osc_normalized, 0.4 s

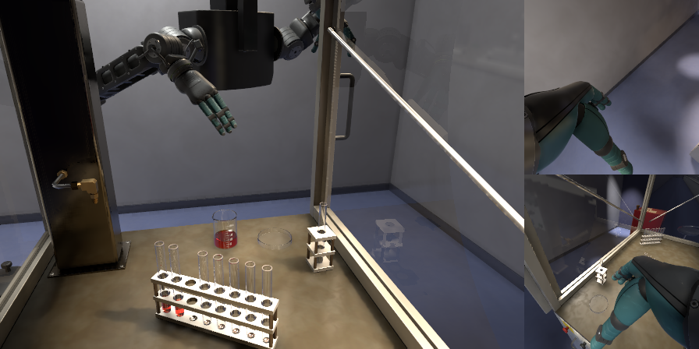R 437 -326 297, 8 47 -88, 98 -20 -1, 96, tips 15 -12 123, 21 106 124, 4 106 125, -13 107 122. L 364 148 445, 1 -12 -99, -67 -74 9, 96, tips 15 12 123, 21 -106 124, 4 -106 125, -13 -107 122. Camera 1205 -806 501, -73 58 -36, 62 78 0

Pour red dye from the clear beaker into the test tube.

[-0.254, -0.427, 0.000, 0.000, 0.000, -0.228, -1.00, 0.000, 0.000, 0.000, 0.000, 0.000, 0.000, 0.000, 0.000, 0.000, 0.000, 0.000, 0.000, 0.167, -0.317, 0.000, 0.000, 0.000, -0.228, -1.00, 0.000, 0.000, 0.000, 0.000, 0.000, 0.000, 0.000, 0.000, 0.000, 0.000, 0.000, 0.000]
